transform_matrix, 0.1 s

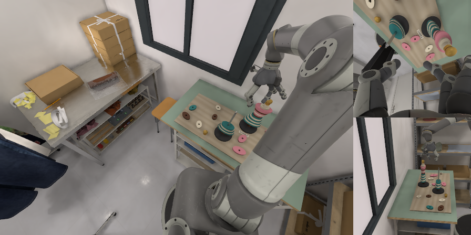R 537 -149 341, -24 -12 -96, 45 -89 0, 59, tips 0 -42 176, 30 125 157, 0 40 178, -30 125 157. Base. Camera 10 170 869, 55 11 -83, 19 -98 0
matrix: 0.857 0.455 -0.244 0.537 0.438 -0.891 -0.123 -0.149 -0.273 -0.001 -0.962 0.341; gripper: 0.059; thumb: 0.000 -0.042 0.176; index: 0.030 0.125 0.157; middle: 0.000 0.040 0.178; ring: -0.030 0.125 0.157
base: 0.000 0.000 0.000

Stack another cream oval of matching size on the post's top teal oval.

matrix: 0.893 0.397 -0.211 0.523 0.386 -0.918 -0.093 -0.209 -0.231 0.001 -0.973 0.325; thumb: 0.000 -0.043 0.176; middle: 0.000 0.039 0.178; ring: -0.030 0.124 0.157
